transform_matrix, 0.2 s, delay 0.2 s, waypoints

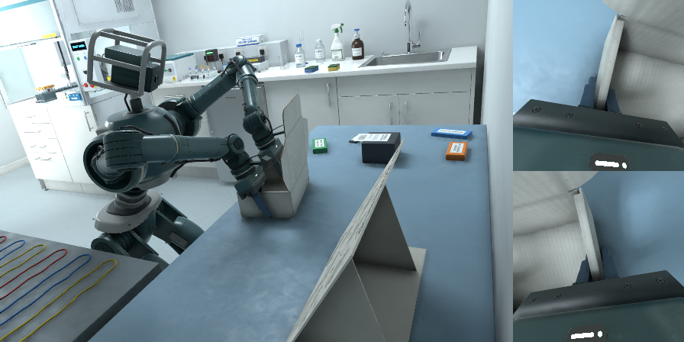R 487 -193 22, 39 -4 -92, -4 -100 3, 16. L 494 39 23, 39 1 -92, -4 -100 -3, 13. Base. Camera 792 -1138 546, -30 88 -37, 95 26 -15
right matrix: 0.920 -0.038 0.389 0.487 -0.023 -0.999 -0.043 -0.193 0.391 0.031 -0.920 0.022; gripper: 0.016
left matrix: 0.921 -0.041 0.388 0.494 -0.048 -0.999 0.008 0.039 0.387 -0.026 -0.922 0.023; gripper: 0.013
base: 0.000 0.000 0.000

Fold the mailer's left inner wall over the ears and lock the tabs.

right matrix: 0.910 -0.036 0.414 0.488 -0.022 -0.999 -0.040 -0.194 0.415 0.027 -0.909 0.017
left matrix: 0.908 -0.031 0.417 0.496 -0.043 -0.999 0.018 0.040 0.416 -0.034 -0.909 0.015
base: 0.000 -0.001 0.000
